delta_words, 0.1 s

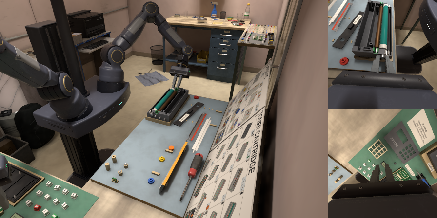R -395 457 294, -1 100 0, -86 0 -51, 15. L 52 578 1094, -31 67 -68, -91 0 41, 14. Base. Camera 636, -1 55 83, 100 2 0

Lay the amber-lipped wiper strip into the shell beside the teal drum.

R right 18 down 4 away 9 ccw 4 open 7 L right 2 up 5 away 5 B500500500
